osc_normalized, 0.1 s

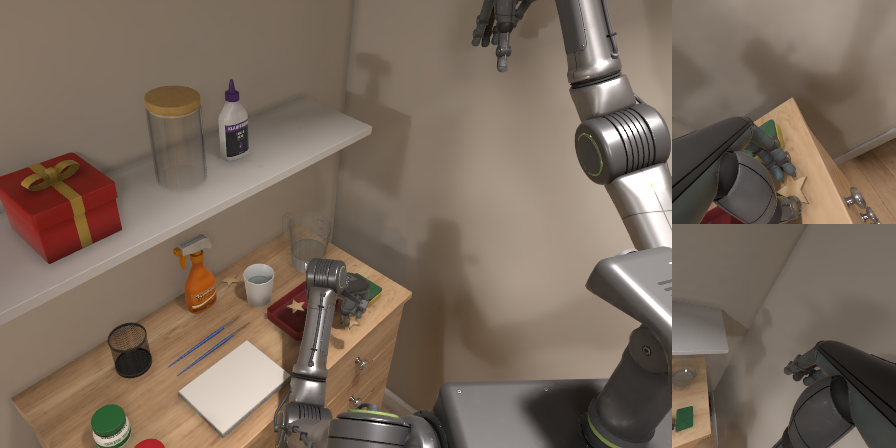R 710 -13 1571, 0 0 -100, 100 0 0, 114, tips 18 -13 147, 25 124 148, 5 125 149, -15 125 145, -33 123 122. L 683 189 873, 0 0 -100, -78 62 0, 26, tips 17 -32 149, 29 -75 150, 8 -79 150, -12 -50 67, -26 -49 61. Camera -246 383 1885, 79 -11 -60, -8 -99 8

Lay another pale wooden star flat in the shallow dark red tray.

[0.000, 0.000, 0.000, 0.000, 0.000, 0.000, -1.00, 0.000, 0.000, 0.000, 0.000, 0.000, 0.000, 0.000, 0.000, 0.000, 0.000, 0.000, 0.000, 0.000, 0.000, 0.000, -0.001, 0.026, 0.075, 0.004, 0.008, 0.028, 0.79, 0.000, 0.000, 0.000, 0.000, 0.000, 0.000, 0.000, 0.000, 0.000, 0.000, 0.000, 0.000, 0.000, 0.000, 0.000]
